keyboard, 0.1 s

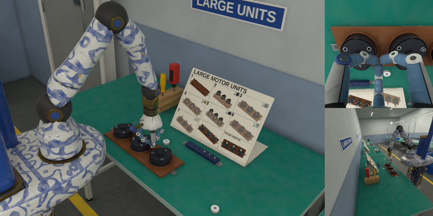R -41 797 1045, -1 100 0, -22 0 98, 7, tips 0 -11 132, 10 5 133, -11 6 132. Base. Camera 871, 0 51 86, 100 -1 0

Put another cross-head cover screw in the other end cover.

> d2 f3 s7 x2
